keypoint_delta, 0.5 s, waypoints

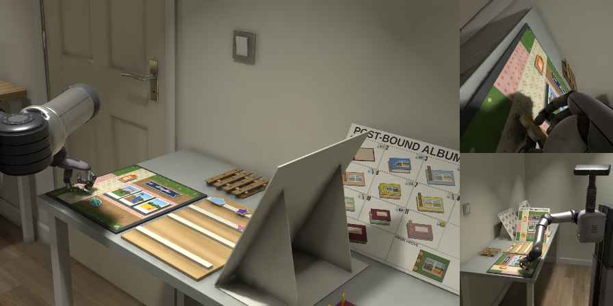R -391 694 1502, 17 97 -14, 88 -9 47, 6, tips 14 26 89, 15 53 90, 5 38 53, -9 36 47. Base. Camera 1509, 1 35 94, 100 -3 0

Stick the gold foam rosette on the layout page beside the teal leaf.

R503500500498500501490502497t500500501i500499501m500499504r500499504 B500500500
